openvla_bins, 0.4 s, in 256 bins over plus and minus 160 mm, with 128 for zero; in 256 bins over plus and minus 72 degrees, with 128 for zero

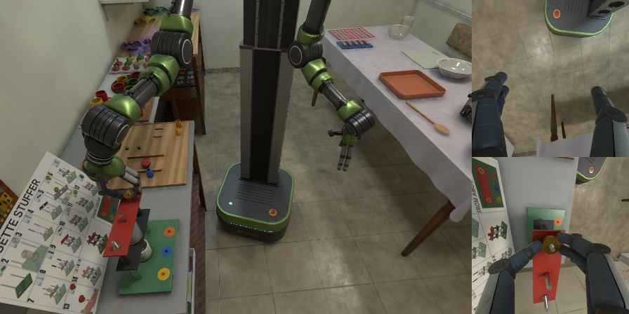R -304 102 726, 21 66 72, 95 -31 1, 22, tips 0 -21 145, 12 18 146, -12 20 147. L 458 -8 1113, 2 71 70, 26 -68 68, 126, tips 0 75 145, 12 -74 147, -12 -74 147. Base. Camera 809, -2 -71 -70

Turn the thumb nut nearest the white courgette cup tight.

128 127 129 129 187 187 13 128 130 127 128 126 128 128 125 127 128 128 128 128 128 128 255 128 128 128 128 128 128 128 128 128 128 128 128
